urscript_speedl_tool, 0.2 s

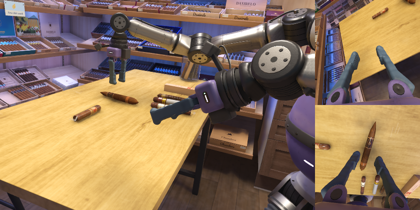R -136 221 926, 0 100 0, 48 0 88, 40. L 35 162 440, -72 54 44, 57 10 81, 46. Camera 307, 3 32 95, 100 -9 0

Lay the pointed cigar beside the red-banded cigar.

speedl(in_tool([-0.064, 0.006, -0.183, 0.00, 0.00, 0.00]), a=5) # right
rq_move(154) # right
speedl(in_tool([0.000, 0.000, 0.000, 0.00, 0.00, 0.00]), a=5) # left
rq_move(138) # left
